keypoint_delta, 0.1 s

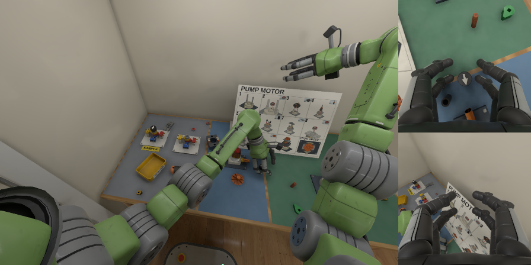R 327 263 535, -53 57 63, 77 1 64, 30, tips 18 -23 147, 18 23 146, -18 23 146, -18 -23 147. L 296 599 334, 46 84 -29, -53 0 -85, 43, tips 18 30 147, 18 -29 147, -18 -30 147, -18 30 147. Base. Camera 625, 0 75 67, 100 0 0

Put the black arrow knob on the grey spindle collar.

R500500500497500497503500503t500500500i500500500m500500500r500500500 L500500500506500511493500490t500492500i500508500m500508500r500492500 B500500500
